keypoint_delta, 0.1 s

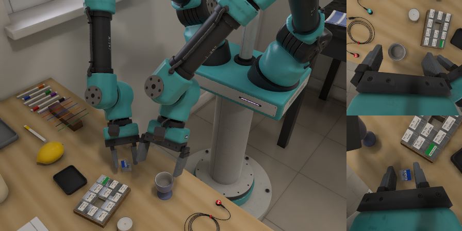R -140 674 581, 14 75 -64, -97 -1 -23, 42. L -39 604 513, -27 81 -52, -89 0 46, 94. Camera 709, -1 65 76, 100 1 0

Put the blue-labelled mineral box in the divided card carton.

R500498499475500494525500506
